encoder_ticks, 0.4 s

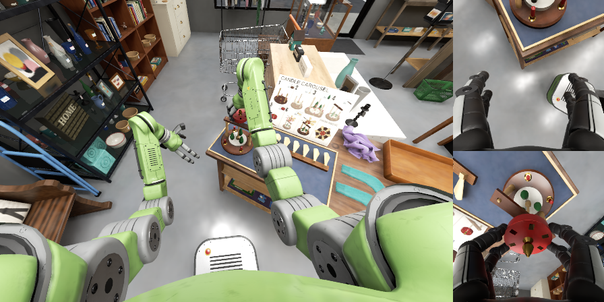R joints -7 29 48 46 126 140 35, 668 -129 227, 23 3 -97, -13 99 0, 64, tips 19 -40 146, 18 40 146, -18 39 146, -18 -42 146. L joints 7 25 -3 105 143 155 152, 560 143 127, 19 -42 -89, -88 -47 3, 126, tips 18 74 147, 18 -74 147, -18 -74 147, -18 74 147. Torso joints 762. Base. Camera 106 -6 738, 57 -6 -82, -10 -100 0
1973,2377,2592,2574,3480,3646,2442,64,19,-40,146,18,40,146,-18,39,146,-18,-42,146,2123,2334,2016,3248,3673,3810,3773,126,18,74,147,18,-74,147,-18,-74,147,-18,74,147,762,0,0,2048

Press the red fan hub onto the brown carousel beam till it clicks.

1973,2376,2595,2573,3477,3649,2440,50,18,-10,138,20,-4,131,-16,-3,132,-16,2,132,2123,2333,2016,3249,3673,3811,3772,126,18,74,147,18,-74,147,-18,-74,147,-18,74,147,762,0,0,2048
